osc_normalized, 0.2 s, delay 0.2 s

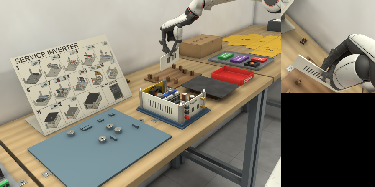R 776 -294 138, 12 0 -99, 99 11 12, 0, tips 21 57 176, 34 76 178, 9 76 178, -14 57 87, -30 57 78. Base. Camera 58 753 512, 60 -68 -42, -77 -64 -7

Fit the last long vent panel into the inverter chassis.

[-0.240, 0.244, 0.067, -0.004, 0.000, 0.434, 1.00, 0.000, 0.000, 0.000, 0.000, 0.000, 0.000, 0.000, 0.000, 0.000, -0.006, 0.005, -0.014, -0.004, 0.006, -0.011, 0.000, 0.000, 0.000]
